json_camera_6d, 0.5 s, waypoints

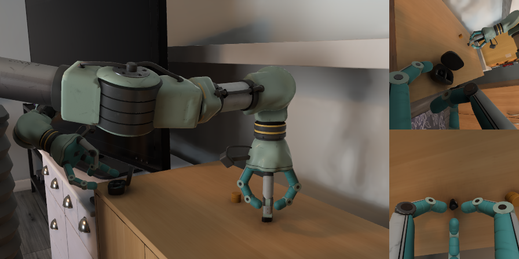R 145 161 750, 1 98 20, 20 -20 96, 29, tips 0 -23 133, 19 11 132, -19 11 132. L -216 96 918, 88 39 -26, 31 -90 -31, 72, tips 0 -29 102, 45 -26 146, -45 -26 146. Camera 1215, -1 -98 -20
{"right": {"position": [0.145, 0.161, 0.750], "rotation": [-0.979, -0.027, 0.202, 0.204, -0.196, 0.959], "gripper": 0.029, "thumb": [0.000, -0.023, 0.133], "index": [0.019, 0.011, 0.132], "middle": [-0.019, 0.011, 0.132]}, "left": {"position": [-0.216, 0.096, 0.918], "rotation": [0.360, -0.197, 0.912, 0.308, -0.898, -0.315], "gripper": 0.072, "thumb": [0.000, -0.029, 0.102], "index": [0.045, -0.026, 0.146], "middle": [-0.045, -0.026, 0.146]}}

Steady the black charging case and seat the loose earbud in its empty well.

{"right": {"position": [0.146, 0.170, 0.751], "rotation": [-1.000, 0.005, 0.030, 0.028, -0.199, 0.980], "gripper": 0.013, "thumb": [0.000, -0.016, 0.132], "index": [0.011, 0.007, 0.132], "middle": [-0.011, 0.007, 0.132]}, "left": {"position": [-0.215, 0.096, 0.918], "rotation": [0.360, -0.196, 0.912, 0.308, -0.898, -0.315], "gripper": 0.072, "thumb": [0.000, -0.028, 0.102], "index": [0.045, -0.026, 0.147], "middle": [-0.045, -0.026, 0.147]}}
